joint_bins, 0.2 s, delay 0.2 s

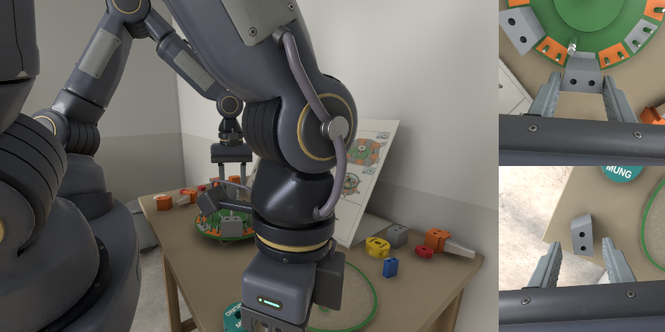R joints 5 12 -24 130 -25 32 46, 296 -344 64, 0 0 -100, 81 59 0, 45. L joints -31 38 -16 104 -13 46 91, 438 88 87, 0 0 -100, -90 45 0, 45. Torso joints 491. Base. Camera 175 -487 300, 47 85 -24, 87 -49 -2

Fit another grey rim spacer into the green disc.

130 133 128 128 128 123 128 104 129 131 128 128 128 125 128 82 128 128 128 128
